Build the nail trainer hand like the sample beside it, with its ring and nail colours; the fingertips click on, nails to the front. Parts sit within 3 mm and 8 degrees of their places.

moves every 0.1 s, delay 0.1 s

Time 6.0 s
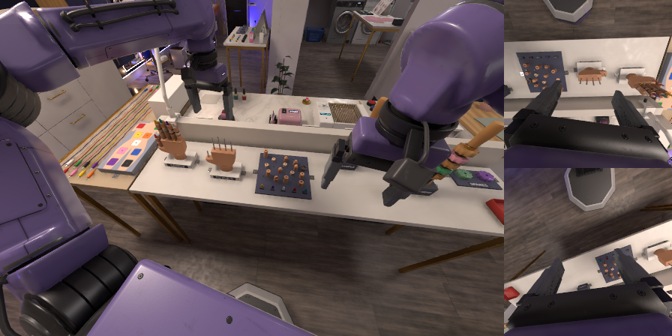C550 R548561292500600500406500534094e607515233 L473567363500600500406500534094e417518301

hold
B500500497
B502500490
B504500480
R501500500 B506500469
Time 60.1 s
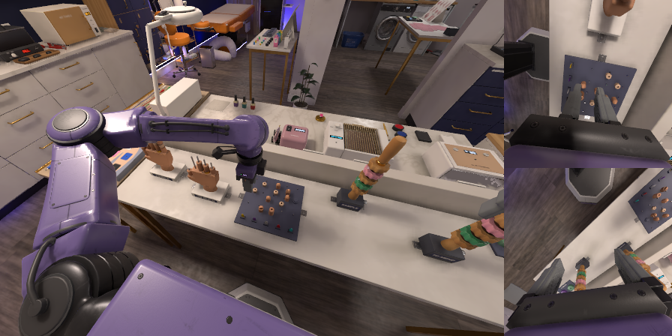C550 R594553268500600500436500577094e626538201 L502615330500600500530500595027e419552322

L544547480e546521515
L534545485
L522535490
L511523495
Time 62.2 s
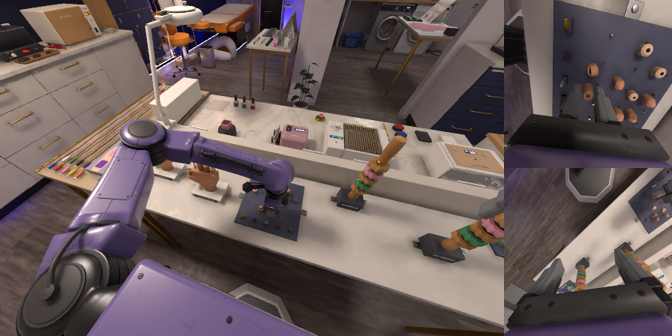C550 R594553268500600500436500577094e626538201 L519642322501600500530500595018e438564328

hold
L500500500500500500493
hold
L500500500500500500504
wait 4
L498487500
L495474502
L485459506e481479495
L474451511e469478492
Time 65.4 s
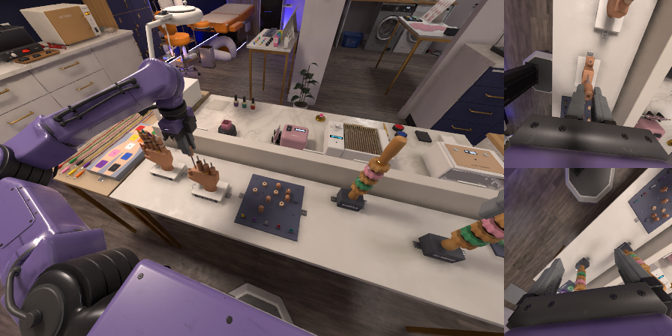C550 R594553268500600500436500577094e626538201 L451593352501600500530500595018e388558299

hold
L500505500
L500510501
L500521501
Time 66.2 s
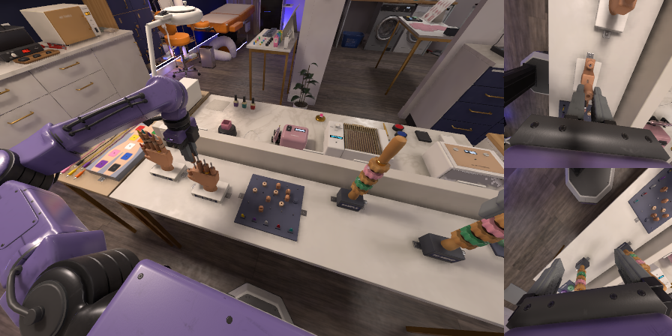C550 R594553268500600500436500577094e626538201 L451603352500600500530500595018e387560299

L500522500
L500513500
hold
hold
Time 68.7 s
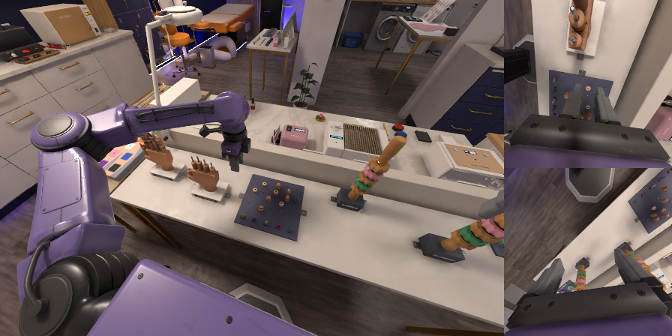C550 R594553268500600500436500577094e626538201 L491611348500600500530500596027e410553318

L538558496e535522518
L531557497e528524514
L521552498
L512540499
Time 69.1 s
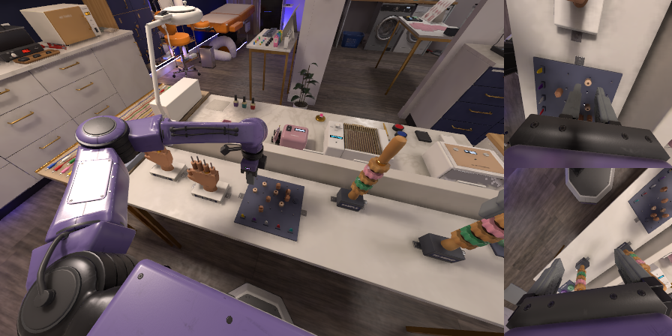C550 R594553268500600500436500577094e626538201 L502628347500600500530500595027e422559324

L505524500
hold
hold
L500501500
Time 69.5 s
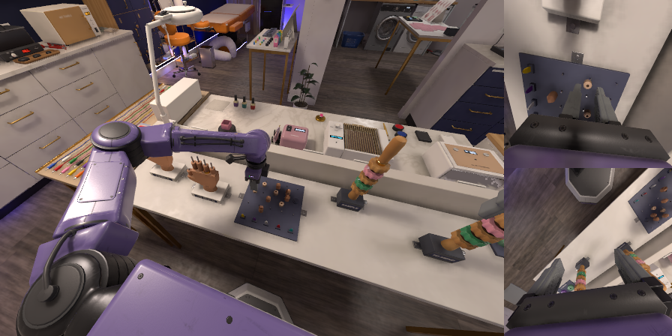C550 R594553268500600500436500577094e626538201 L505636347500600500530500595027e425563326

hold
L500502500
L500508500
L500516499
L500521499
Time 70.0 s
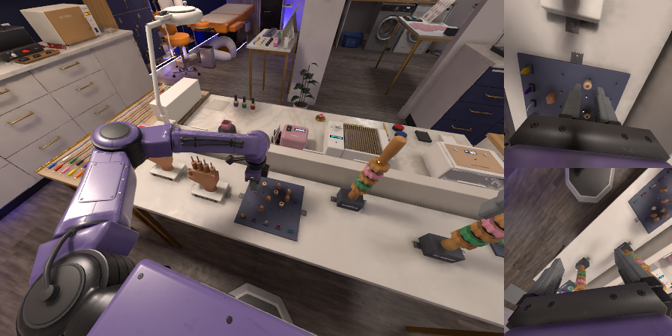C550 R594553268500600500436500577094e626538201 L505637347501600500530500595027e425564326

L500522499
L500517500
L500511500e502509501
L500506500
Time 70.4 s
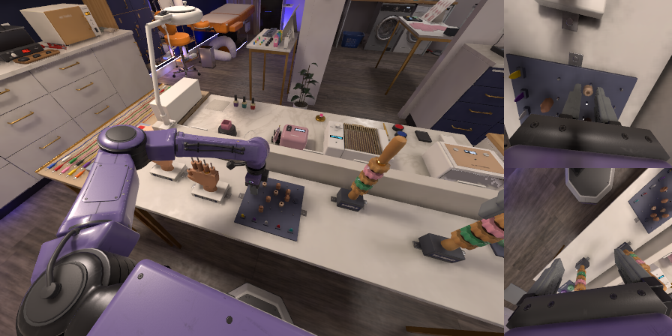C550 R594553268500600500436500577094e626538201 L505644347500600500530500595027e426566326

hold
hold
L499500500500500500485
hold
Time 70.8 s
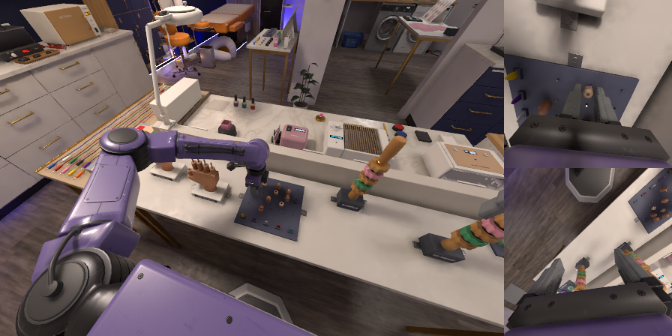C550 R594553268500600500436500577094e626538201 L505645347501600500530500595027e426568326

hold
L500500500
L500500500500500500494
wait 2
L499487500
L497473500
L489455500
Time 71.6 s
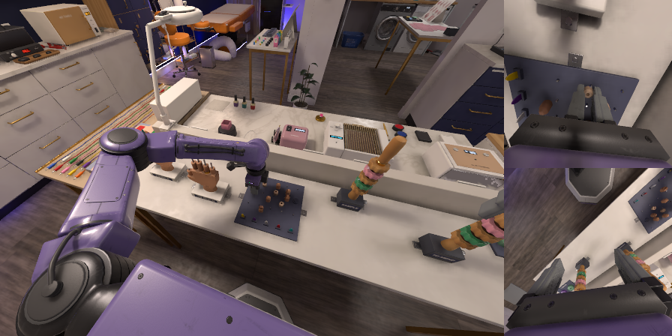C550 R594553268500600500436500577094e626538201 L505644347501600500530500595017e426568326

L480445500e478476491
L471440499e471477487
L465439499
L461440499
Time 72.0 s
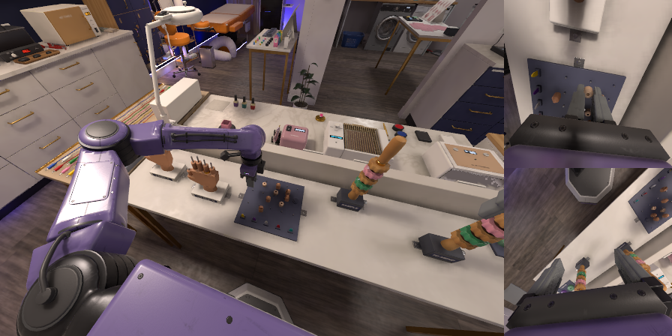C550 R594553268500600500436500577094e626538201 L500629347501600501530499595017e420560324

L457442499
L454444499
L452447499499501501500
L449452499e466495474
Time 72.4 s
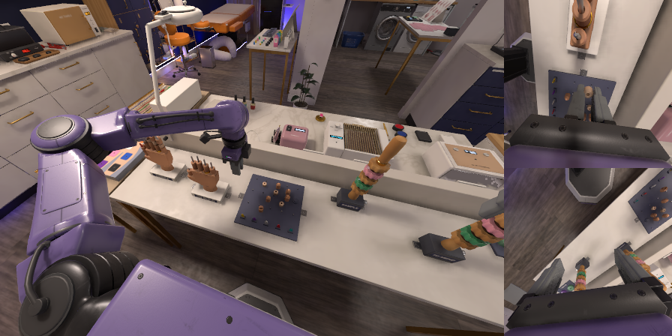C550 R594553268500600500436500577094e626538201 L487610347501600501530499596017e408554317

L449460499
L457478500
L469494500
L482504500
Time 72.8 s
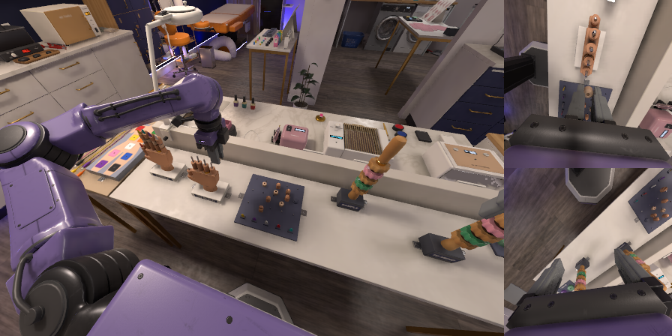C550 R594553268500600500436500577094e626538201 L472597347501600500530500595017e397553309

hold
hold
hold
hold
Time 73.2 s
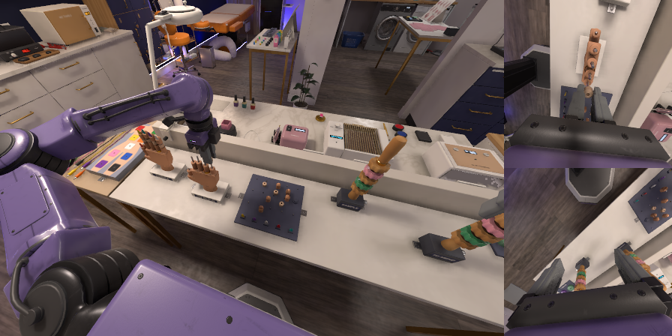C550 R594553268500600500436500577094e626538201 L467598346500600500530500595017e394554306

L500505499
L500510499
L500516499
L500519500
L500519500
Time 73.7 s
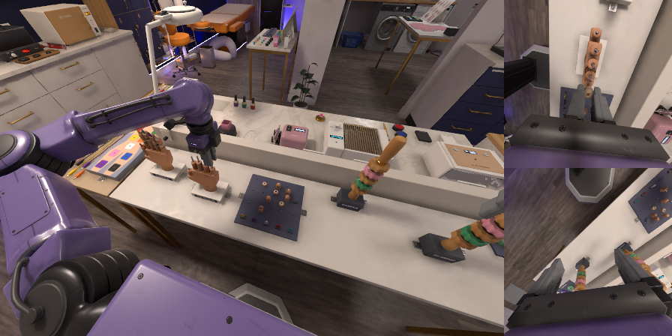C550 R594553268500600500436500577094e626538201 L467601346500600500531500595017e394555306

L500516500
L500510500
L500505500
hold
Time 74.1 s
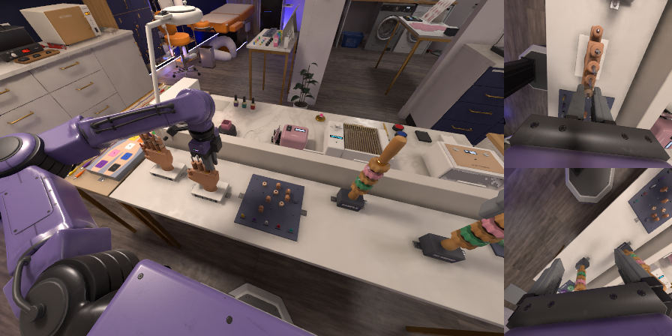C550 R594553268500600500436500577094e626538201 L467606346500600500531500595017e394557306

hold
hold
L500501500500500500510
hold
hold
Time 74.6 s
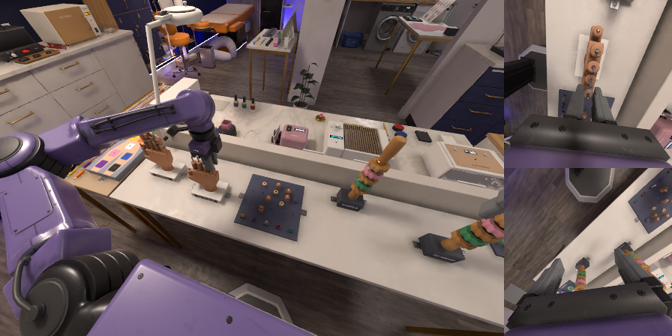C550 R594553268500600500436500577094e626538201 L467606346500600500530500595027e394557306

hold
L500493500
L501482500
L508473501
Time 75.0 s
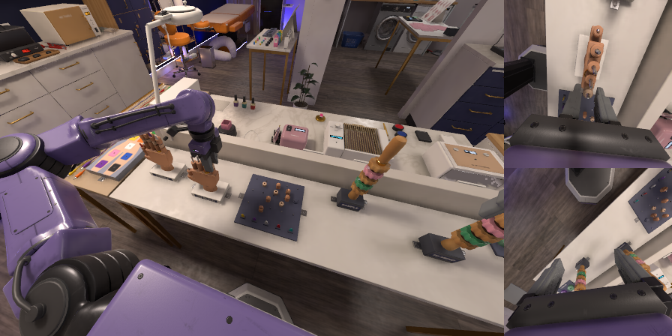C550 R594553268500600500436500577094e626538201 L467606346500600500530500595027e394557306

L518470503
L533480505e526484519
L546496508e537488527
L555514509e542495530
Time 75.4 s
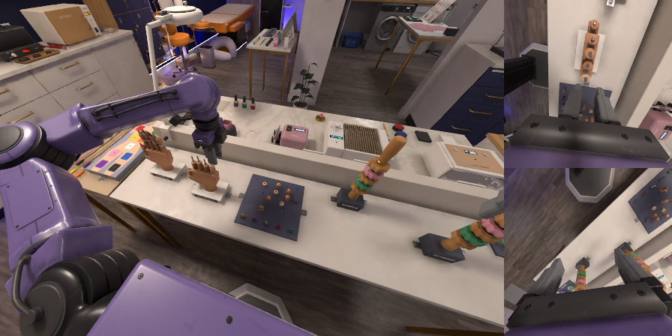C550 R594553268500600500436500577094e626538201 L473598347500600500530500595027e398552309

L557528510
L556537509
L553542509
L551546508
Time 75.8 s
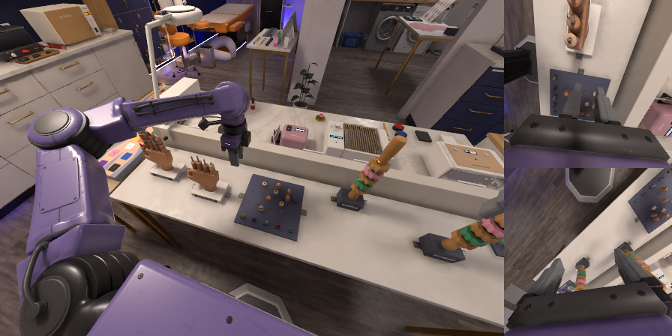C550 R594553268500600500436500577094e626538201 L491605350499600499530501595027e411551318

L549548508e543519520
L546551508e543524518
L542554507e541527515
L535553506e535527511
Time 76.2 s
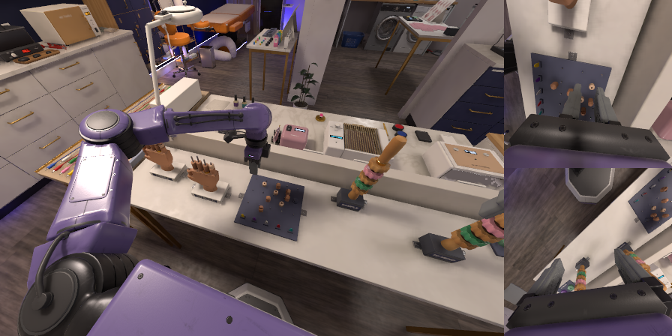C550 R594553268500600500436500577094e626538201 L506620353499600499530501595027e426556325

L526548504
L516537502
L508522501
hold
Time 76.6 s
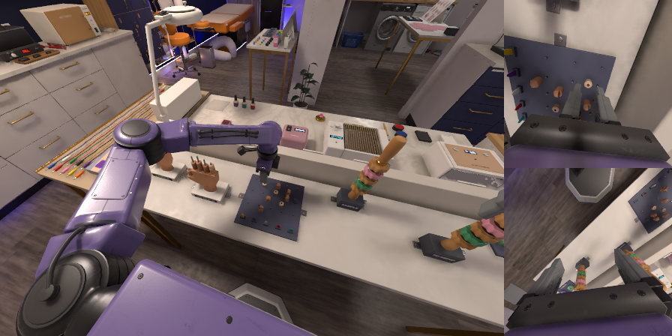C550 R594553268500600500436500577094e626538201 L514635354500600500530501595027e436563328

hold
hold
hold
L499509500
L499516500
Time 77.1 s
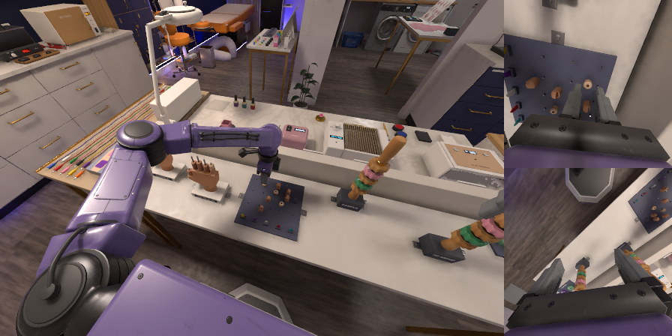C550 R594553268500600500436500577094e626538201 L515636354500600500531500595027e437564328

L499522500
L500521500
L500517500
L500512500
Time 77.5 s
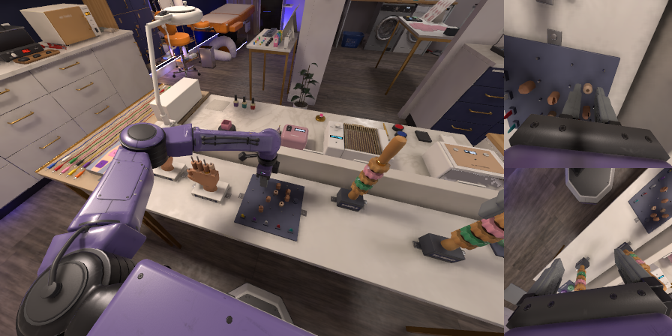C550 R594553268500600500436500577094e626538201 L515642354500600500531500595027e437567328

Le500508499
hold
hold
L500500500500499500485
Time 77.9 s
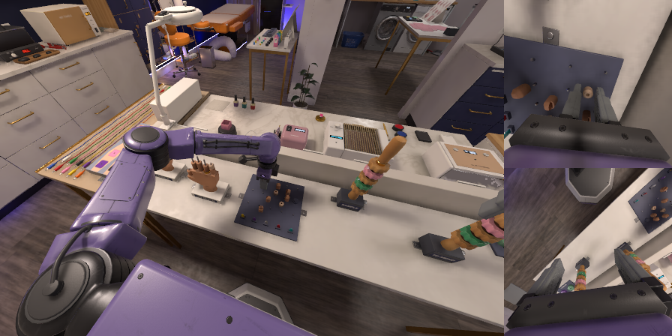C550 R594553268500600500436500577094e626538201 L515645354500600500531500595027e437569328

hold
hold
L500500500500500500500
hold
L500500500500500500495
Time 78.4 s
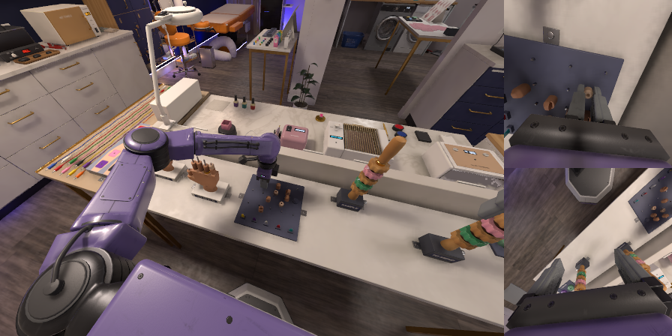C550 R594553268500600500436500577094e626538201 L515645354500600500530500595016e437569328

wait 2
L499487500
L496473499
L486456498
L475447497e472474494
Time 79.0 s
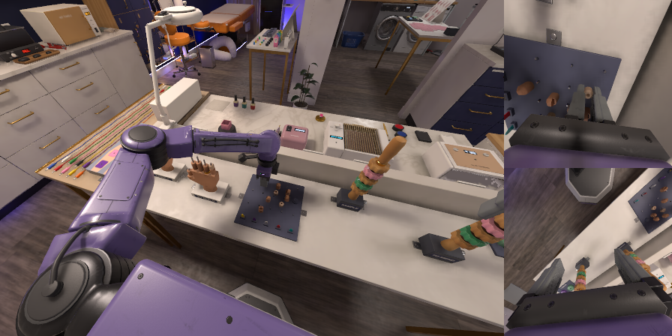C550 R594553268500600500436500577094e626538201 L514640354500600500530500595016e437568328

L464443496e462474490
L457444495e456476486
L452446494e454479483
L450448494
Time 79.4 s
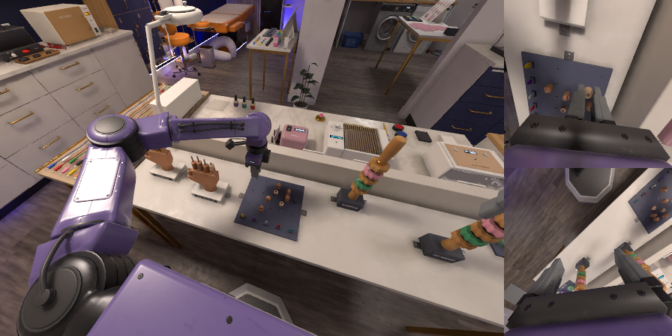C550 R594553268500600500436500577094e626538201 L503623353501600500530499596016e426559326

L448450493
L446452493
L444455493
L442457493
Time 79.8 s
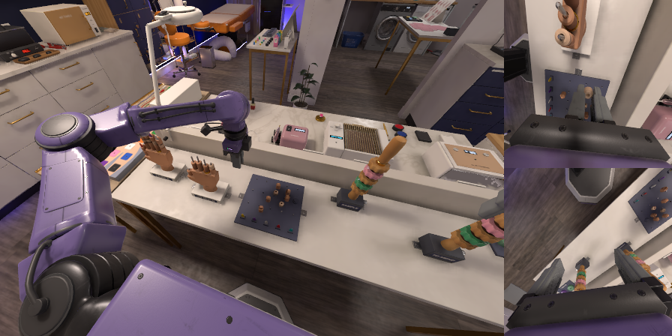C550 R594553268500600500436500577094e626538201 L487607351501600500530499596016e411553319

L440462493
L441469493
L450484494e468512474
L463497496e476513480
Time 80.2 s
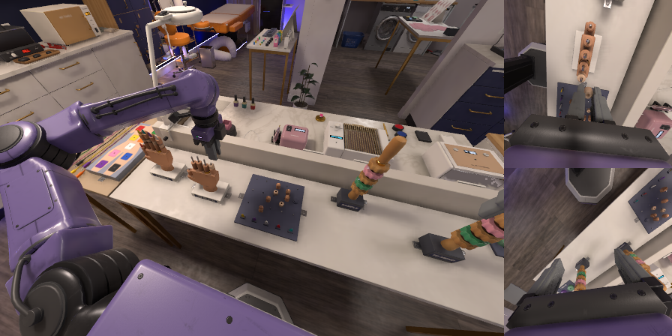C550 R594553268500600500436500577094e626538201 L469596349501600500530499596016e398552309

L478504498
L489505499
hold
hold
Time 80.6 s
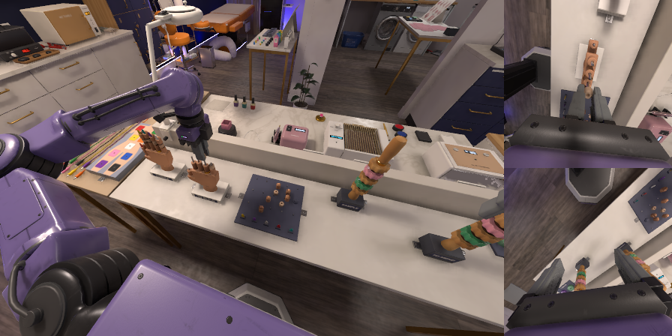C550 R594553268500600500436500577094e626538201 L462596348500600500530500595016e392555304

hold
hold
L500504500
L500509500
L500516500
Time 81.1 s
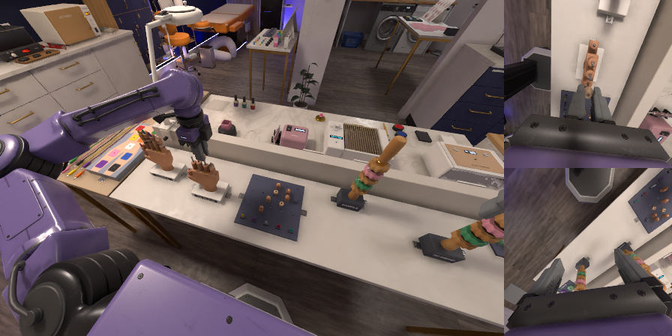C550 R594553268500600500436500577094e626538201 L461597348500600500530500595016e392555304

L500520500
L500520500
L500516500
L500510500
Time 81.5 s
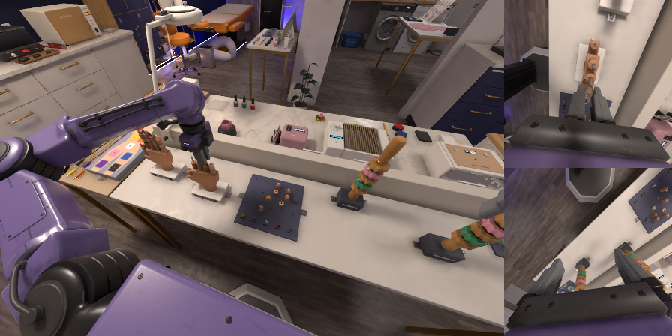C550 R594553268500600500436500577094e626538201 L461603348500600500530500596016e391557304

hold
hold
hold
hold
L500501500500500500511
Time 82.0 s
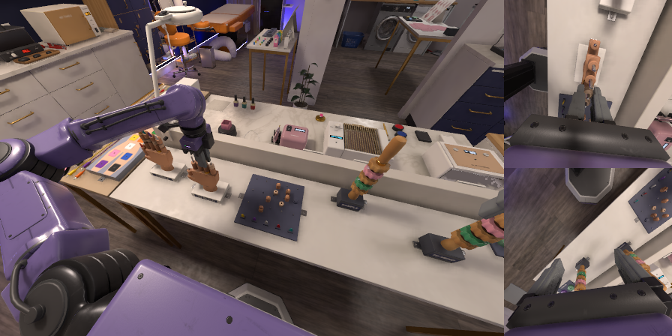C550 R594553268500600500436500577094e626538201 L461604348500600500530500595016e391558304

hold
hold
hold
L500493500
L502481500
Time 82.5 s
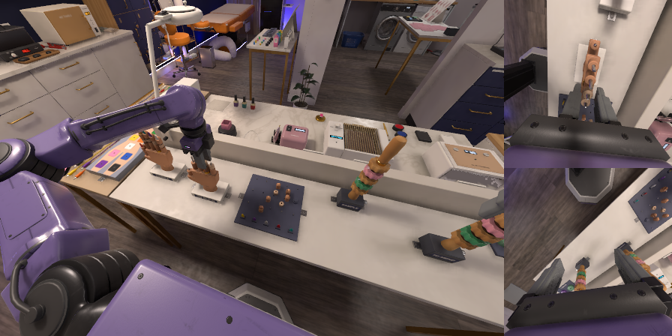C550 R594553268500600500436500577094e626538201 L462604348500600500530500595027e391558304

L510473498
L525472494500498500500
L541483489500495500500e524482519
L555498486500491500500e532484525
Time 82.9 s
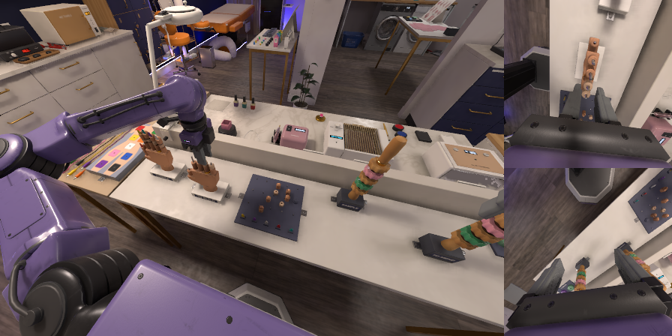C550 R595553268500600500436500577094e626538201 L464598348500600500529500596027e393555305

L562513484500488500500e537488528
L564524484500486500500e542491529
L563531484500485499500e544494528
L562535484500485499500e547497527
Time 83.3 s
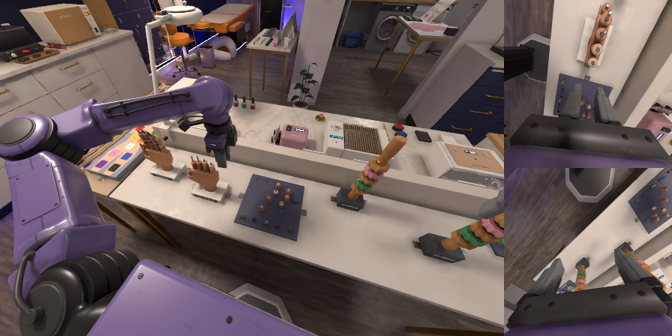C550 R594553268500600500436500577094e626538201 L482599343499600500519500598027e404550313

L561537484500485499500e549500525
L560539484500485499500e552503523
L558541485500485499500e553506520
L557543485500485499500e556510518
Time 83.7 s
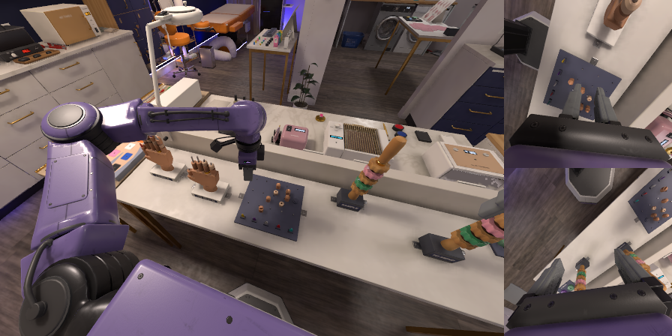C550 R594553268500600500436500577094e626538201 L501610338499600500502500600027e419549321

L556545486500485499500e556512515
L555547486500486499500e556516512
L549546487501488499500e551517508
L540543489501491499500e542518505
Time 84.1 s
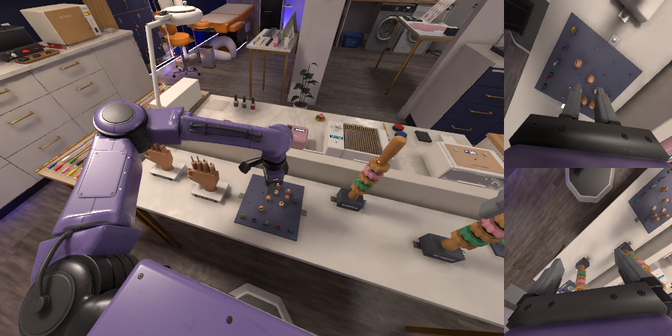C550 R594553268500600500436500577094e626538201 L519624334499600500486500599027e437552327

L527533493e529517503
L515520496
hold
hold
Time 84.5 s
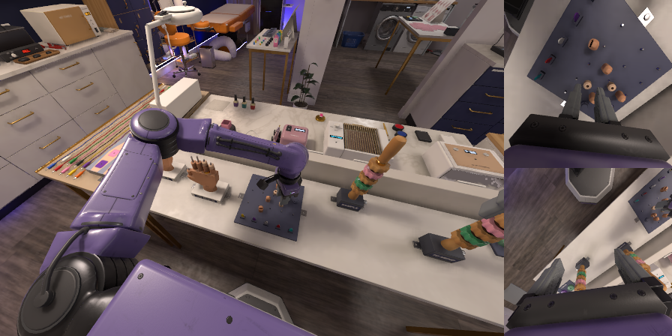C550 R594553268500600500436500577094e625538201 L529635331500600500478500598027e448557328

hold
hold
L500508501
L500516501
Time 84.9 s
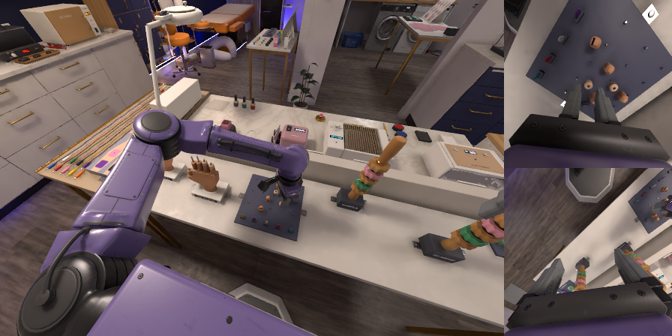C550 R594553268500600500436500577094e626538201 L530636331500600500478500598027e449558328

L500522501
L500522501
L500517500
L500511500
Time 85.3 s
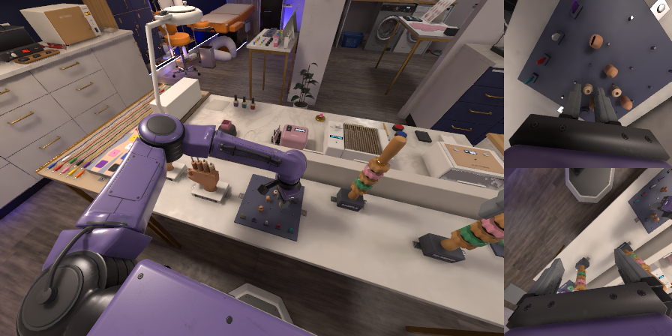C550 R594553268500600500436500577094e626538201 L530642331500600500478500598027e450560328

L500506500
hold
hold
L500500500500500500485
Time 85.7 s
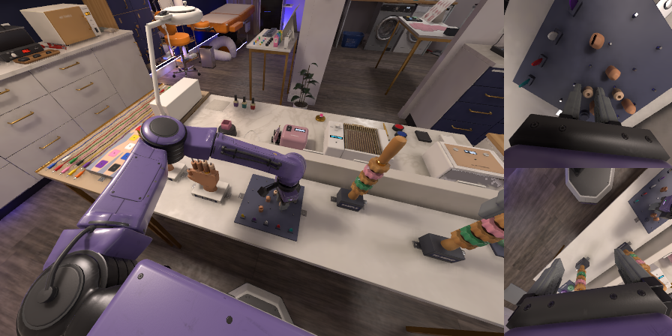C550 R594553268500600500436500577094e626538201 L530645331500600500478500598027e451562328

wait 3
L500500500500500500494
hold
hold
L496488501e494496500
L491475502e487488499
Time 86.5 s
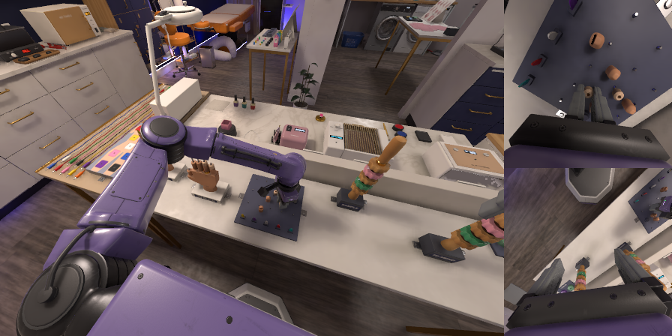C550 R594553268500600500436500577094e626538201 L530645331500600500478500598017e451562328

L478460506500502500500e472480498
L464453509499505500500e459477496
L452450512499509500500e447478493
L445450513499512500500e442481489
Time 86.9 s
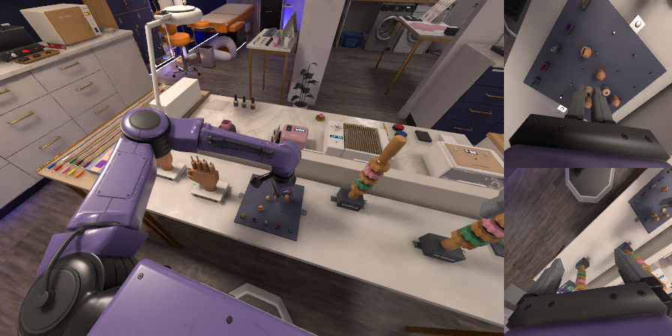C550 R594553268500600500436500577094e625538201 L523633333501600500481500598017e443557328

L441452514500514501500e440484485
L440453515500515501500e441489482
L439455515500515501500e444492479
L438456515500515501500e446495476
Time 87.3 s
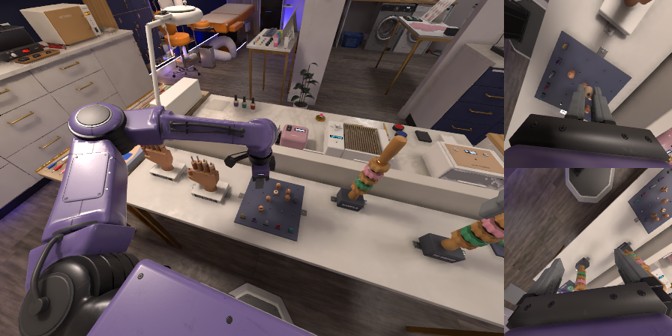C550 R594553268500600500436500577094e626538201 L505618338501600500496500600017e425551324

L437458515500515501500e448497473
L436459516500515501500e451500471
L435461516499515501500e454503470
L435462516499515501500e459507471
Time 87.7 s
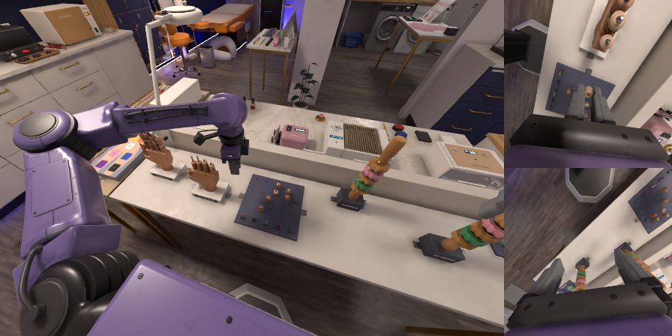C550 R594553268500600500436500577094e626538201 L486604343501600501512499599017e408550316

L433465517500514501500
L434471516500513501500
L443484514500510501500
L456497511
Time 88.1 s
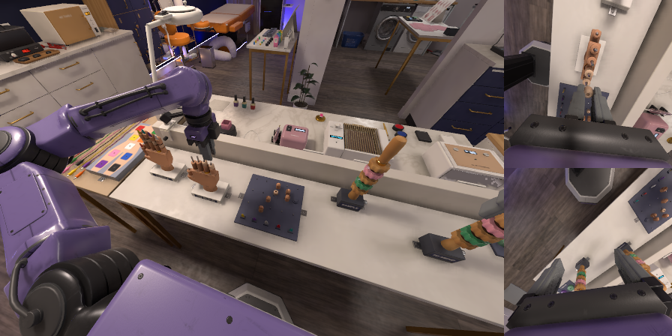C550 R594553268500600500436500577094e626538201 L465594348501600500526500596017e395553307

L473503507
L486504504
hold
hold
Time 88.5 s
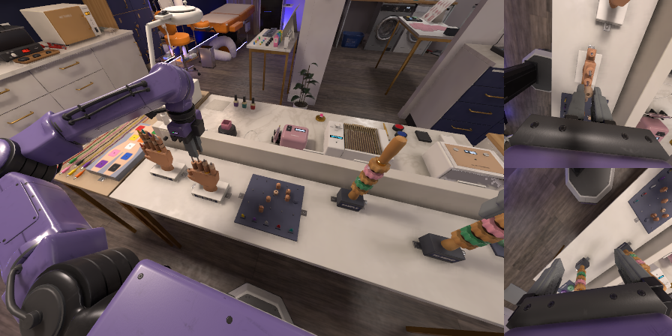C550 R594553268500600500436500577094e626538201 L456594350500600500530500595017e390556302

hold
L500504500
L500509500
L500516500
L500520500
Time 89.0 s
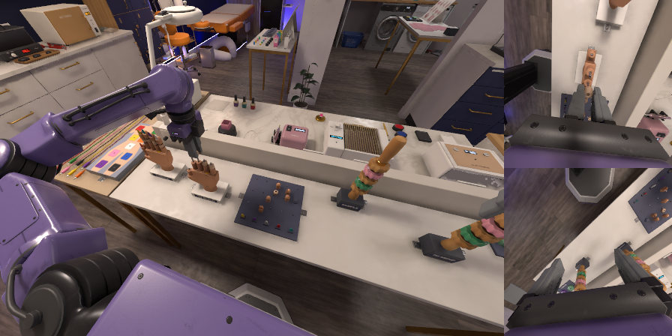C550 R594553268500600500436500577094e626538201 L456595350500600500530500595017e389556302

L500519500
L500516500
L500510500
hold
